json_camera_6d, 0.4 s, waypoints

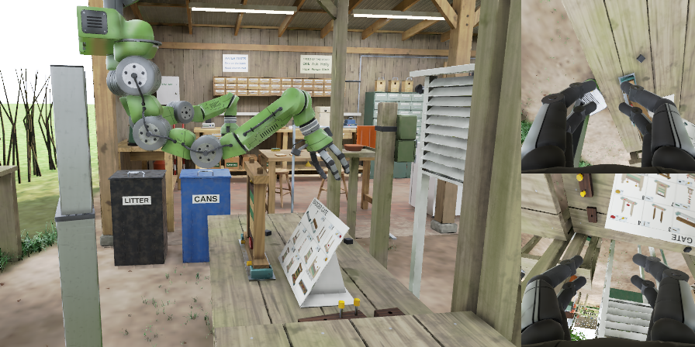R 232 -3 1302, 50 85 18, -29 -3 96, 71, tips 18 -44 147, 18 44 147, -18 44 147, -18 -43 146. L -147 -97 2031, 0 99 10, 98 2 -20, 34, tips 18 25 147, 18 -25 147, -18 -25 147, -18 25 146. Base. Camera 1364, 1 -98 -18
{"right": {"position": [0.232, -0.003, 1.302], "rotation": [-0.815, 0.531, -0.231, -0.293, -0.034, 0.956], "gripper": 0.071, "thumb": [0.018, -0.044, 0.147], "index": [0.018, 0.044, 0.147], "middle": [-0.018, 0.044, 0.147], "ring": [-0.018, -0.043, 0.146]}, "left": {"position": [-0.147, -0.097, 2.031], "rotation": [0.202, -0.101, 0.974, 0.979, 0.024, -0.201], "gripper": 0.034, "thumb": [0.018, 0.025, 0.147], "index": [0.018, -0.025, 0.147], "middle": [-0.018, -0.025, 0.147], "ring": [-0.018, 0.025, 0.146]}, "base": [0.000, 0.000, 0.000]}

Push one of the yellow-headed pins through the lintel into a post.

{"right": {"position": [0.313, 0.026, 1.173], "rotation": [-0.775, 0.590, 0.226, 0.170, -0.150, 0.974], "gripper": 0.072, "thumb": [0.018, -0.044, 0.147], "index": [0.018, 0.044, 0.147], "middle": [-0.018, 0.044, 0.147], "ring": [-0.018, -0.044, 0.146]}, "left": {"position": [-0.147, -0.097, 2.031], "rotation": [0.202, -0.101, 0.974, 0.979, 0.025, -0.201], "gripper": 0.034, "thumb": [0.018, 0.025, 0.146], "index": [0.018, -0.025, 0.146], "middle": [-0.018, -0.025, 0.147], "ring": [-0.018, 0.025, 0.146]}, "base": [0.000, 0.000, 0.000]}
